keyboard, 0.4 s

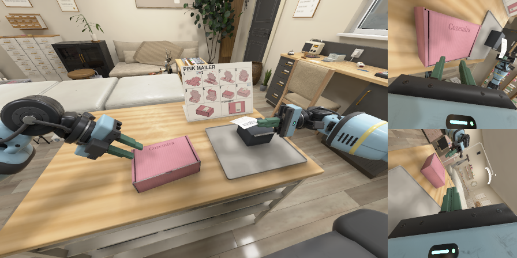R 243 289 369, -99 4 -10, -6 -97 21, 0. L -181 304 254, 60 77 21, 73 -63 25, 34. Base. Head -14 41. Camera 456, 0 65 76, 100 0 0

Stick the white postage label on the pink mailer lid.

R> a102 f1 s31 q2
